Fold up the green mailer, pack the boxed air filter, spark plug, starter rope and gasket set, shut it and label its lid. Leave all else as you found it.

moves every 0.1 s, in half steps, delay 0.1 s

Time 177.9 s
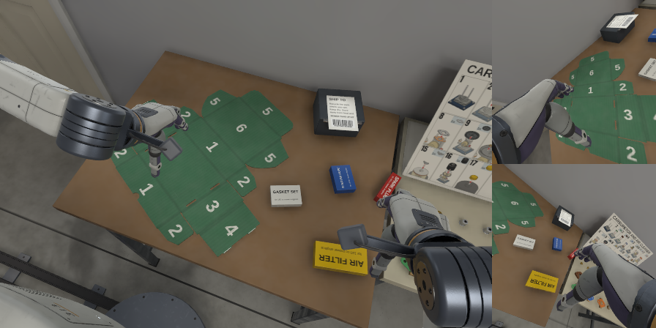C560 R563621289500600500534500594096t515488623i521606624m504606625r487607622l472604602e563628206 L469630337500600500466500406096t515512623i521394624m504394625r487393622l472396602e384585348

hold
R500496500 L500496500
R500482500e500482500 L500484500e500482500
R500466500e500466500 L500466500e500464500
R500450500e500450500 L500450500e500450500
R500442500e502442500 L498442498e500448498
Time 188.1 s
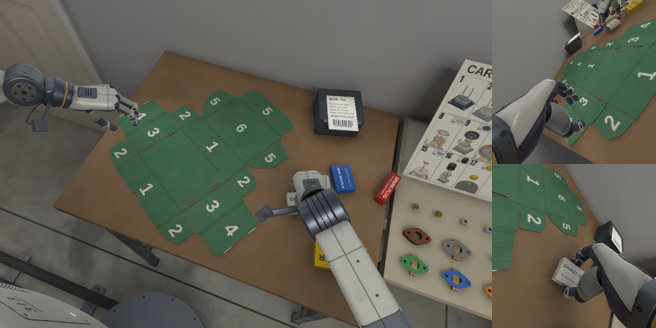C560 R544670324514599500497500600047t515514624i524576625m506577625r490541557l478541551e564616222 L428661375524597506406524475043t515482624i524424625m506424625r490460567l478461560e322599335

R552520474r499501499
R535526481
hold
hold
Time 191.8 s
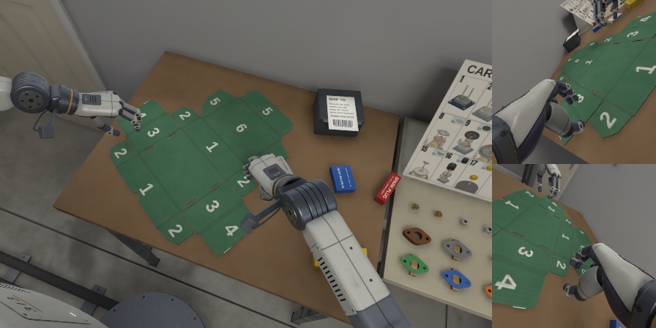C560 R513662332492598518452481586038t516521624i524574625m506574625r490540565l479539559e563619227 L428667375523597506406524475043t515482624i524424625m506424625r490460567l478461560e323601335

R461534511506484506500l500500501
R482516505m500501500
hold
hold
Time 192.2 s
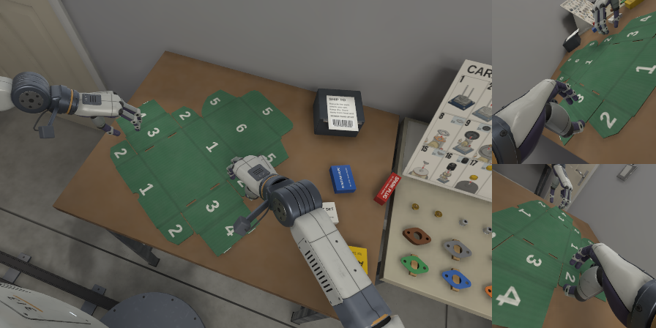C560 R506667334487597520445476580043t515518624i524576625m506575625r490540566l479539559e561625232 L428667375523597506406524475043t515482624i524424625m506424625r490460567l478461560e323601335

R500510500500498502500 L498510502
R500522500 L498520504500502500500
R500530500 L498528502
R498530500 L502526502
R488520501 L514520499
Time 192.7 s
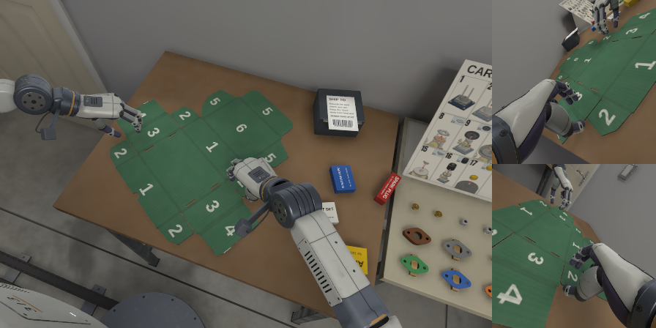C560 R506670334486597520444475579043t515518624i524576625m506576625r490540566l479539559e561626232 L427670376523597506406524475043t515482624i524424625m506424625r490460567l478461560e323602335

R478508506 L524508494
R492504525 L517504483
R516504545 L504504472
R533506560 L495504464
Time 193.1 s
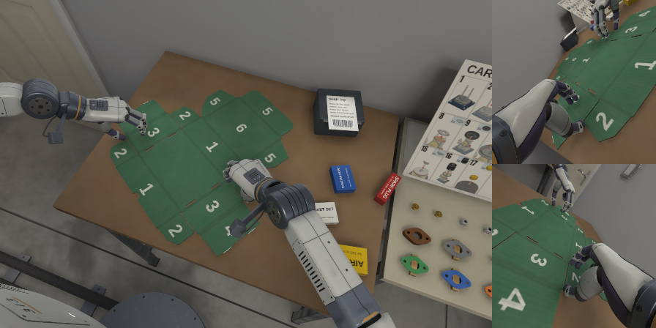C560 R504672335486597520444475579043t515518624i524576625m506576625r490540566l479539559e560629234 L430672374523597506406524476043t514482624i524424625m506424625r490460567l478461560e325603337

R533506564 L497504460
R531506566500500500500 L501504460t503501501
R529506568t498500500 L505504461t504501501
R525506568 L505504461
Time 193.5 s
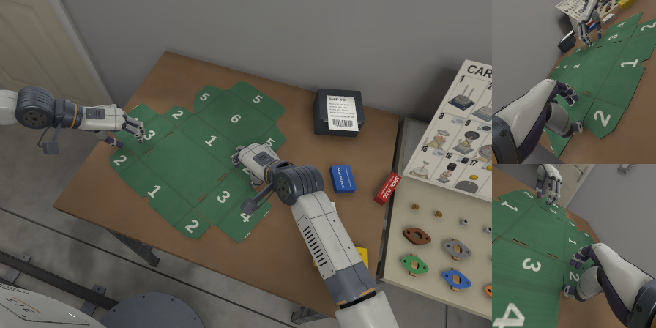C560 R510672348486597520444476579043t517517624i524576625m506576625r490540566l479539559e557632245 L430672367523597507406524476043t513482624i524424625m506424625r490460567l478461560e322603335

R521506569 L507506461
R519506569t497500501 L511506459t505501500
R517506565 L511506463
R512506545 L508504475
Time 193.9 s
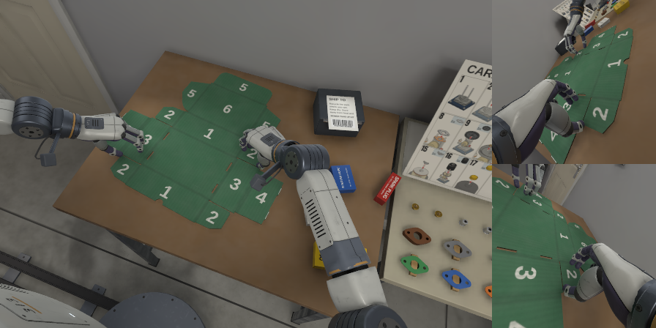C560 R514672359486597520444476579043t516517624i524576625m506576625r490540566l479539559e554633253 L431672360523597507406524476043t514482624i524424625m506424625r490460567l478461560e322604334

Rt498501500 L505504490
hold
hold
hold
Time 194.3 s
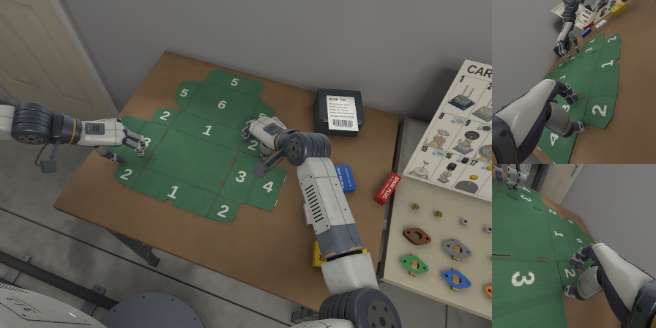C560 R515672365486597520444476579042t515518625i524576625m506576625r490540566l479539559e552634258 L432672357523597507406524476043t516482624i524424625m506424625r490460567l478461560e321606334

R508488499 L494486498t502515500i500488500m500488500
R514470499500498502500 L492468499498502500500t502519500i500487500m500486500
R514462501504486504500t499499500 L518466503500514504500t500516500m500489500
R506468504507472508500t501499500 L552480502501528510500t498504500
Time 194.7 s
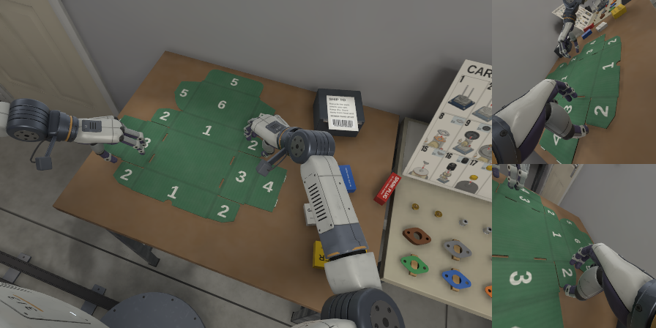C560 R516669365485597520444475579042t514518625i524576625m506576625r490540566l479539559e553633258 L431668357523597506406524476069t518497625i524413625m506413625r490460567l478461560e320604333

R505476508509462509500 L576490502501538514500t498498500
R505480510509460511500 L583492503501540516500t498496500e595480563
R503482508509460511500 L580492502501538516500
R500486506509462511500 L580492500501538514500
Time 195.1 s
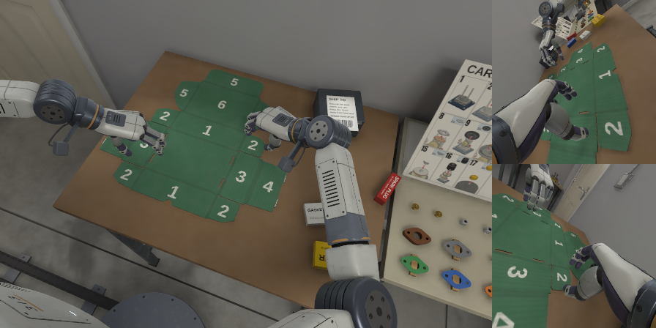C560 R517664366474594520428467562043t514517625i524576625m506576625r490540566l479539559e551633262 L445666358515599502401515500071t515497624i524411625m506411625r490460567l478461560e334600343

R502506506509464509500 L580492500501540514500
R503526508507468508500 L580498502501540514500
R502528504504480506500 L572516500501536514500
R500512502 L556538500501530512500
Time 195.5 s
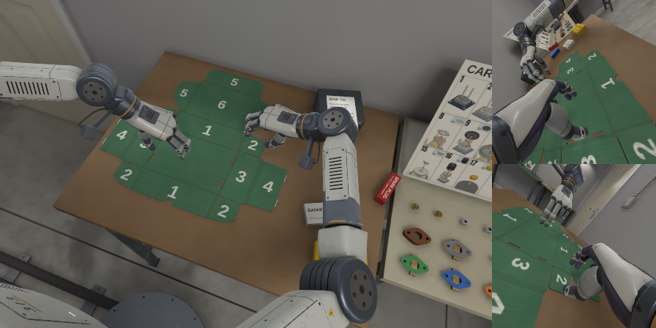C560 R517665367464591518419460542043t514517625i524576625m506576625r490540566l479539559e546634271 L460665358505600500404505526070t515496624i524411625m506411625r490460567l478461560e354601351

L532546497500518506500e559526507
L512540499500508502500e528520502
L500536500e508514499
L498532502
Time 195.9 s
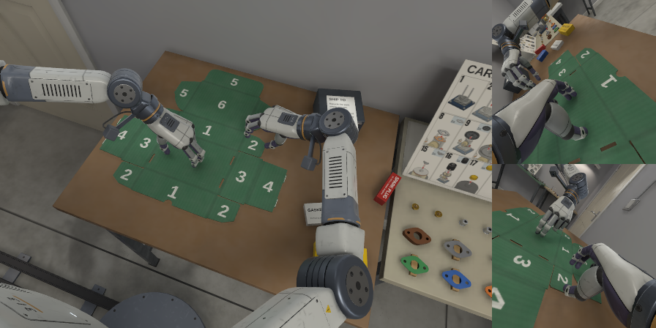C560 R517666367463591518418459540043t514517625i524576625m506576625r490540566l479539559e545635272 L466673357501600499407501537070t515496624i524411625m506411625r490460567l478461560e366605353

L496528500
hold
Lt499497500m500499501
hold
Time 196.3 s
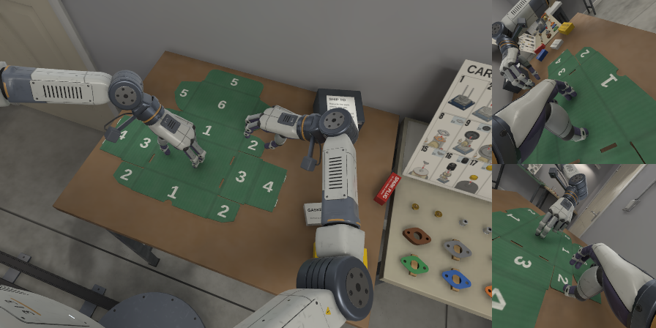C560 R517666367463591518418459540043t514517625i524576625m506576625r490540566l479539559e545634272 L466673357501600500407501537072t515498624i524411625m506412625r490460567l478461560e367606353

hold
Lt499496501m500498502
hold
R503504508
Lt499495501
hold
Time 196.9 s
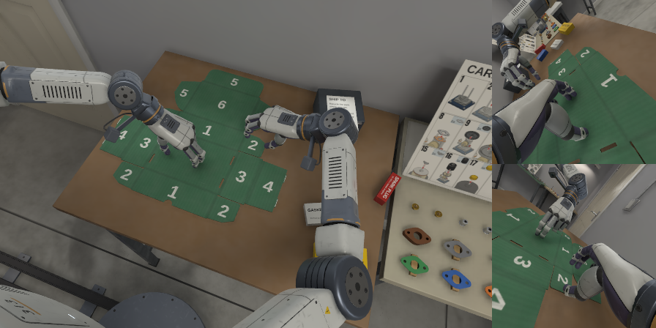C560 R517666367463591518418459540043t514517625i524576625m506576625r490540566l479539559e544634273 L466673357501600500407501537071t516497624i524411625m506411625r490460567l478461560e367606353

hold
Lt498495500
Lm500497501
R502508504 Lt498499500i500496500m500493500
R502518504e502496500 Lm500492500
R502528504498498498500e496500502 Lt498500501m500492501
R502532504e494504502 Lt498501501m500492501
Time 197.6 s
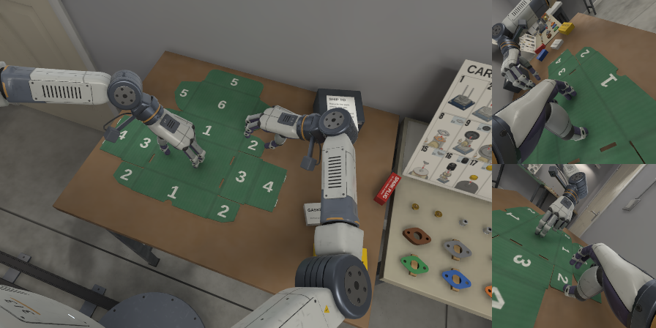C560 R517668367463591518418459540043t514517625i524576625m506576625r490540566l479539559e544634273 L466673357501600500407501537074t515497624i524407625m506409625r490460567l478461560e367605353

R496526506 L496528502m500492501
R487518509 Lt498502500m501492501
R483508511
R487508509 Lt497502499m500492501
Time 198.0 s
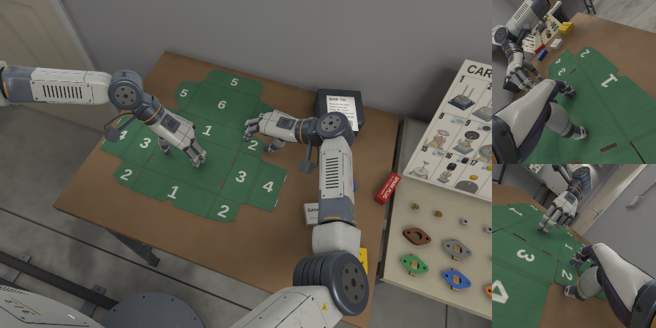C560 R516671367464592518418460540043t515518625i524576625m506576625r490540566l479539559e543635274 L466673357501600500407500537075t516497625i524407625m506408625r490460567l478461560e367605353

R492500507500500502500t501501500 Lt497503499
R492484507 Lm500492500
R491466509502500506500 Lt497503499m500491500
R487454511502500506500t502504499 Lt497503499
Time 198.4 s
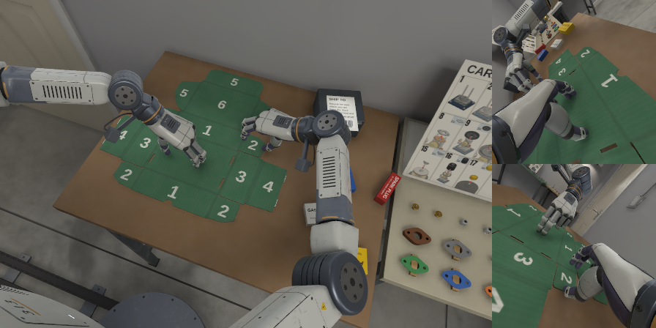C560 R514670368464592518418460540046t514514625i524576625m506576625r490540566l479539559e543635274 L466673357501600500407501537076t516498625i524407625m506407625r490460567l478461560e367606353

R479456512502500506500t501506499 Lt497503499m500493501
R473460514502500506500t501508499
R465466517502500506500t502510499 Lt497504500
R459472519502500506500t502511499
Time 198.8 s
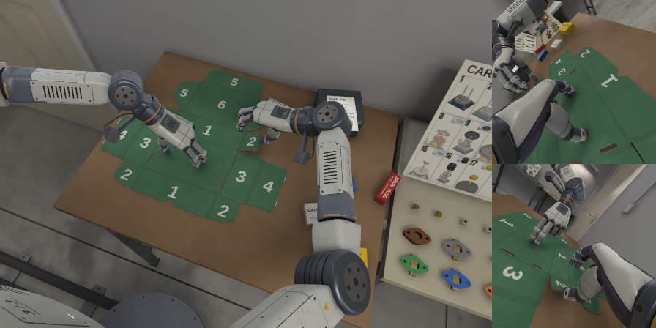C560 R511660369461590520419456539049t514512624i524576625m506576625r490540566l479539559e544633274 L466673357501600500407501537077t515498624i524407625m506406625r490460567l478461560e367606353

R471486514502500506500t502512499
R504506502t502511499e504500496 Lt497504500m500494501
R539522489t502507500e513498487
R559526481t502502501
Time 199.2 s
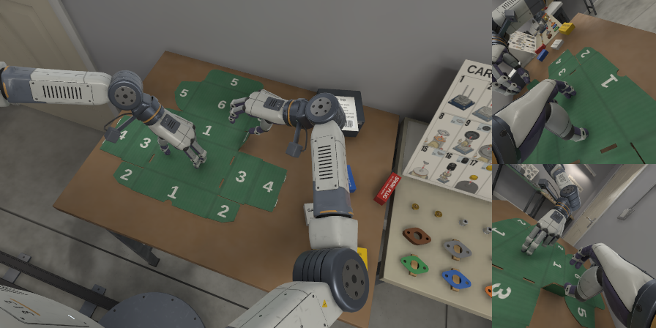C560 R507656371459589521420454539038t515523623i524576625m506576625r490540566l479539559e543633275 L466673357501600500407501537077t515498624i524407625m506405625r490460567l478461560e367606353

R559532483t500497501 Lt496505499m500496500
R543544489t499494501 Lt496505499
R522556496t499494500 Lt496506499m500496501
R502556504t499496500 Lm501497501
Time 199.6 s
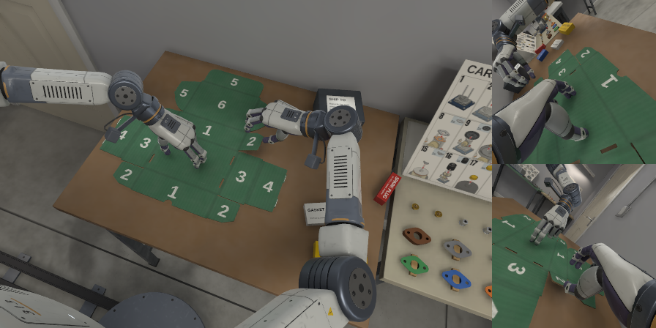C560 R518663367458588521421453539040t516521624i524576625m506576625r490540566l479539559e545635272 L466673357501600500407501537078t515499625i524407625m506405625r490460567l478461560e367606353

R485540511
R467518517
R459498519
R459478519 Lm500497501
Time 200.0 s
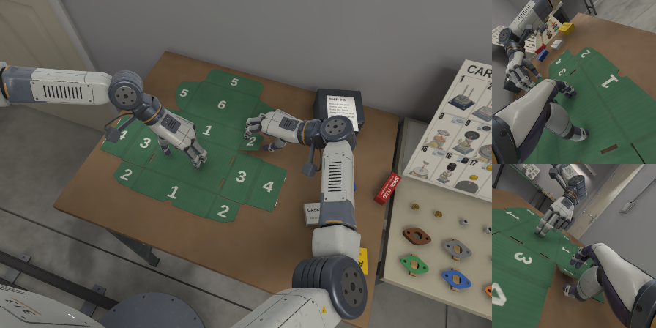C560 R514669368458588521421453539043t515518624i524576625m506576625r490540566l479539559e542637273 L466673357501600500407501536078t515499625i524407625m506406625r490460567l478461560e367606353

R465466519
R467464519
R469472516 Lm500498501
R481484512 Lt496506499
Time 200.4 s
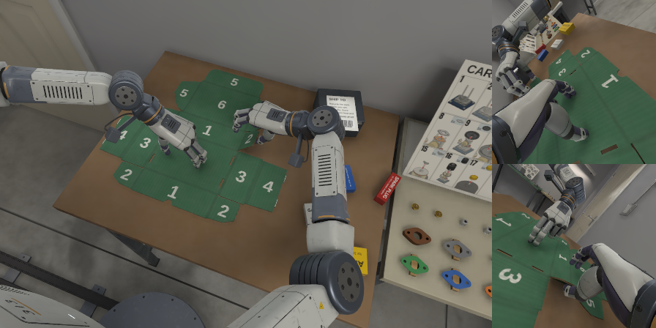C560 R507663371458588521421453539044t515517624i524576625m506576625r490540566l479539559e542636275 L466673357501600500407501536078t515499625i524407625m506406625r490460567l478461560e367606353

hold
hold
Rt500502500
hold
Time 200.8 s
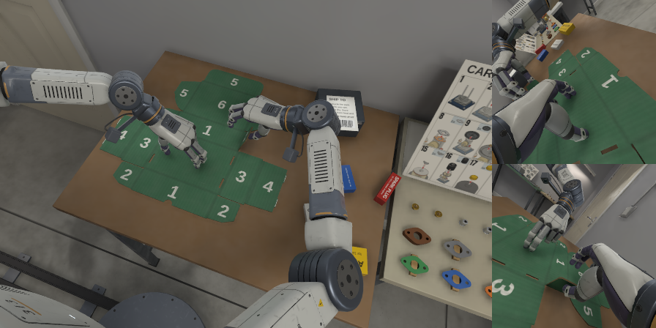C560 R506661371458588521421453539044t515517624i524576625m506576625r490540566l479539559e542636275 L467673357501600500407501537078t515500625i524407625m506406625r490460567l478461560e367606353

hold
Rt500503500 Lt495505498
R498506506 Lm500498500
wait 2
Lt496505500m501499501
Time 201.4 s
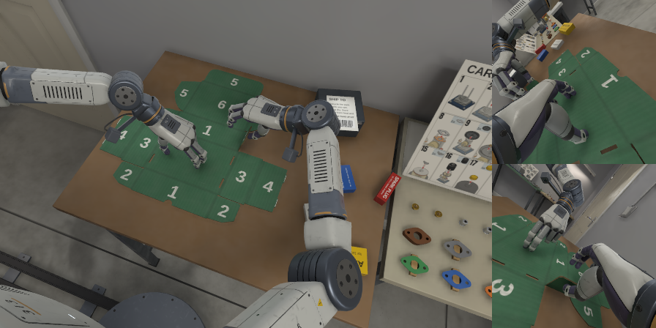C560 R506661372458588521421453539043t515518624i524576625m506576625r490540566l479539559e541636275 L466673357501600500407501536079t515500623i524407625m506406625r490460567l478461560e367606353

Lt496504500
R498502504 Lm501499501
R485498511500500504500 Lm501499501
R467494517500500506500e493500511
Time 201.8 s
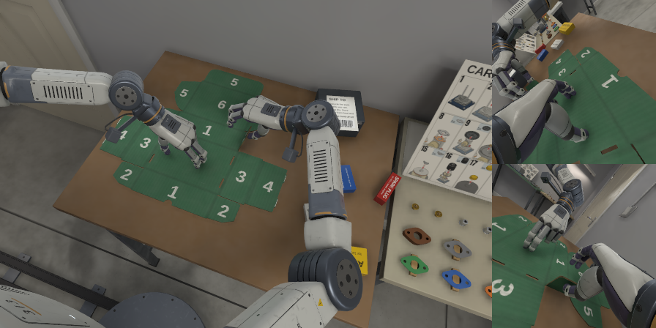C560 R505661372458588521421453539043t515518624i524576625m506576625r490540566l479539559e541636275 L467673357501600500407501536079t515500624i524407625m506406625r490460567l478461560e367606353

R452498524 Lt495504499
R450508524502500502500 Lm500500501
R452522522 Lt495503499
R457532519500500502500
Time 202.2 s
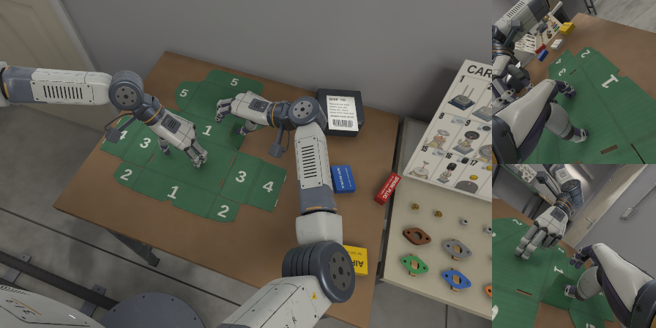C560 R497661375456587522422451538043t515518624i524576625m506576625r490540566l479539559e539636278 L467673357501600500407501536079t515500624i524407625m506406625r490460567l478461560e367606353

R465540519
R471546516 Lt496502500
R483536511
R494518506
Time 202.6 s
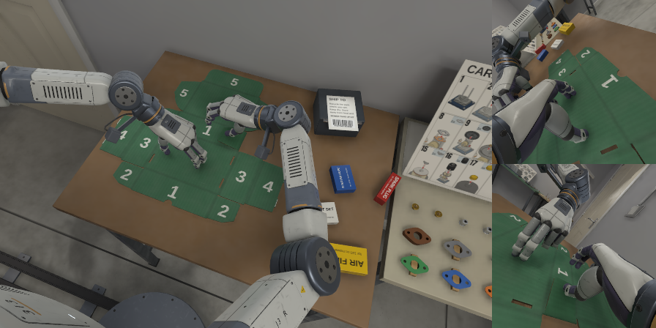C560 R490668378455587522422450538041t515519624i524576625m506576625r490540566l479539559e534640281 L466673357501600500407501536079t515500624i524407625m506406625r490460567l478461560e367606353

R508496499t500499500 Lt496501500m501501502
R520480496
R532468493t501498500
R539466491t501498500
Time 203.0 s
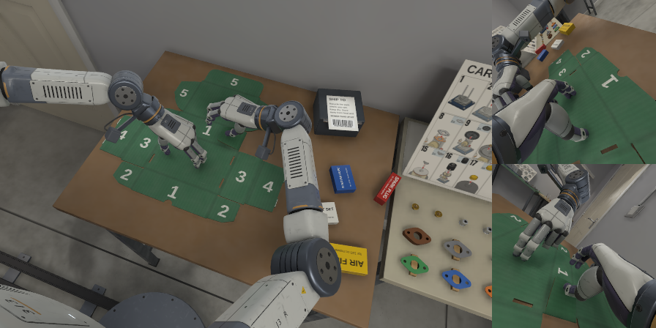C560 R492665377455587522422450538041t515520624i524576625m506576625r490540566l479539559e535640280 L466673357502600500407502536078t515499624i524407625m507406626r490460567l478461560e367606353

R541474489t500498500e527482486 Lm500502501
R543478485
R530472472498500498500
R512462453498500496500
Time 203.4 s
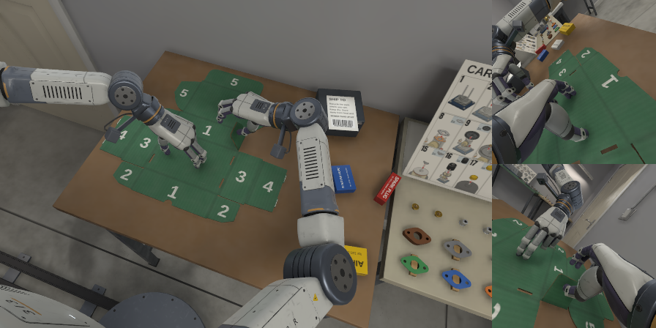C560 R500660373455587522422450538043t515518624i524576625m506576625r490540566l479539559e540636277 L466673357502600500407502536078t515500624i524407625m506406626r490460567l478461560e367606353

R500472428498500494500 Lm500502500
R497494410498498496500
R496512400496500496500
R496516400496500496500e541498404
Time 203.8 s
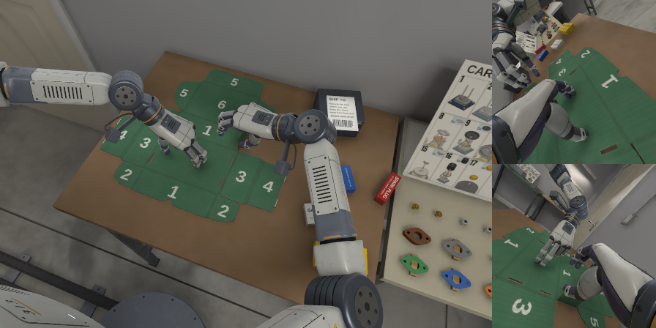C560 R500655358458588521420453539043t515518624i524576625m506576625r490540566l479539559e548636265 L467673357501600500407501537078t515500624i524407625m506406625r490460567l478461560e367606353

R496516400496500496500e538488403 Lt495501500
R496516398496498496500e534482403
R496516398496498496500
R496518400 Lt495501499m501503501
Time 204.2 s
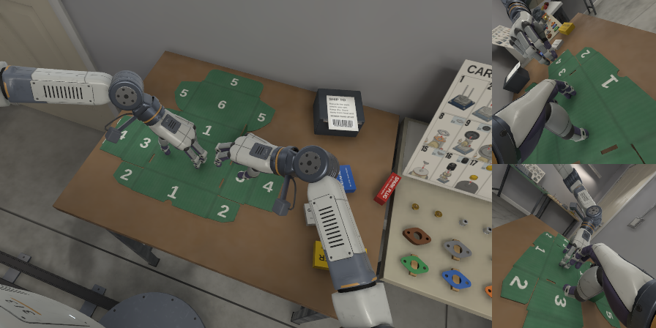C560 R499658338461590519419457540043t515518624i524576625m506576625r490540566l479539559e555635246 L467673357501600500407501537078t515500625i524407625m506406625r490460567l478461560e367606353

R497536416498500496500
R499552434498500496500
R499546464
hold
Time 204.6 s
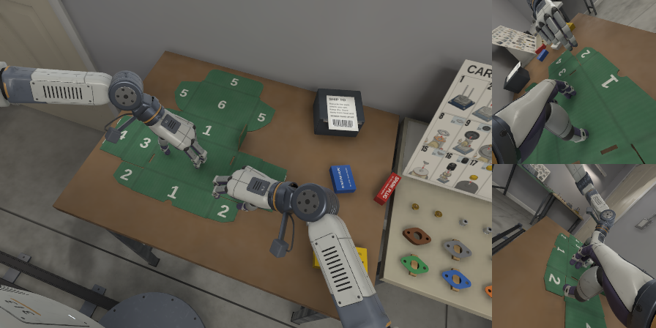C560 R499665321464591519418459540043t515518624i524576625m506576625r490540566l479539559e559631229 L466673357501600500407501536078t515500624i524407625m506406625r490460567l478461560e367606353

hold
Lt495500500
hold
R500508504498500500500 Lm500504501
R500518504
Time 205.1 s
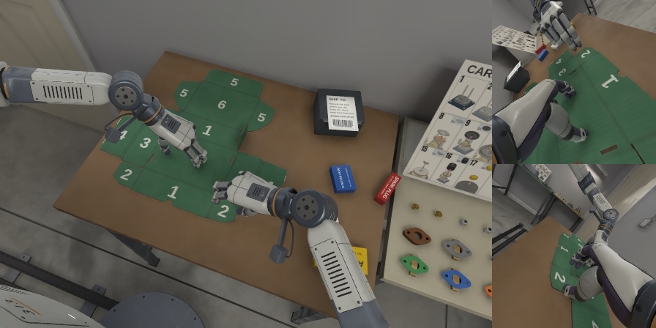C560 R499666321464591518418459540043t515518624i524576625m506576625r490540566l479539559e559631227 L466673357501600500407501536078t515500624i524407625m506406625r490460567l478461560e367606353

R500528504 Lt495500500
R500530504
R496524506 Lt496499500
R487514509
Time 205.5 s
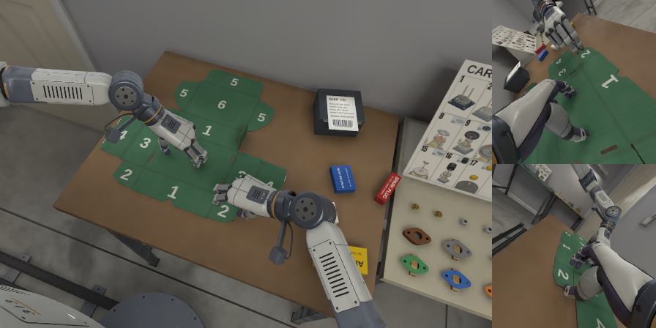C560 R499670321464591518418459540043t515518624i524576625m506576625r490540566l479539559e558633227 L467673357501600500407501536078t515500624i524407625m506406625r490460567l478461560e367606353

R483508511
R487506509
R491500507 Lm501505501
R492484507500500504500
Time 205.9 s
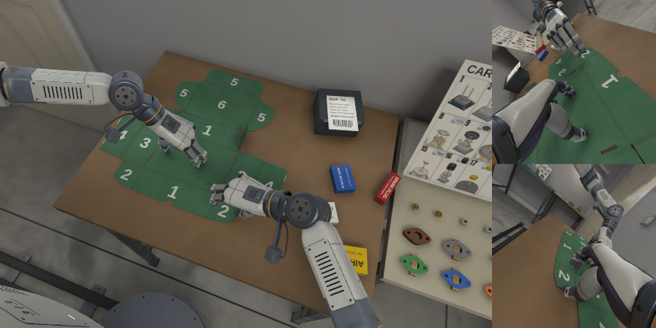C560 R497671321464592518418460540045t515516624i524576625m506576625r490540566l479539559e557634229 L467673357501600500407501537078t515500624i524407625m506406625r490460567l478461560e367606353

R491466509502500506500t500503500e506488504
R487454511502500506500t501505500
R479454512502500506500t501507500
R471458514502500506500t501509500 Lt495498500
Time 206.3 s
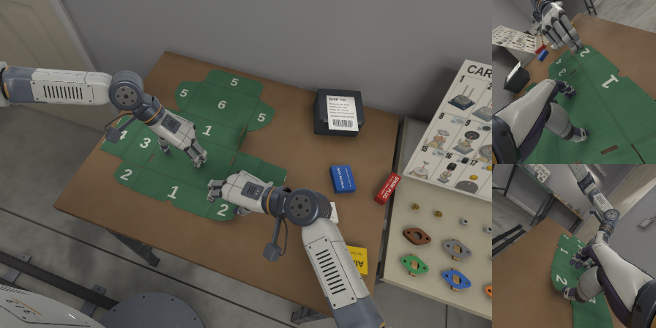C560 R495665322462591519419458540048t515512624i524576625m506576625r490540566l479539559e558632229 L467673357501600500407501536078t515500624i524407625m506406625r490460567l478461560e367606353

R467464517502500506500t500504500
R465470519502500506500t499500500
R479484514t499498500
R514500501
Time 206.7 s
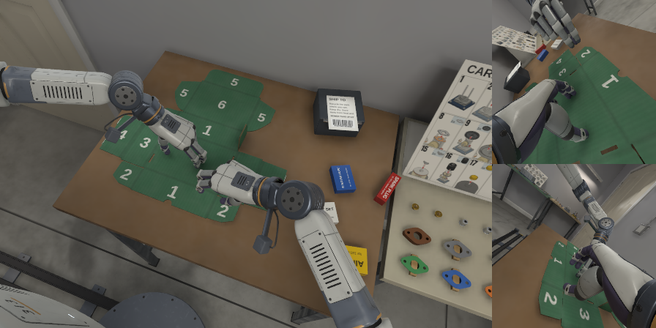C560 R489658324459589520420454539041t515520624i524576625m506576625r490540566l479539559e558633233 L466673357502600500407501536078t515500624i524407625m507406625r490460567l478461560e367606353

R545512486 Lm500505501
R563520479
R555528482 Lt495497500
R541544489 Lt496497500
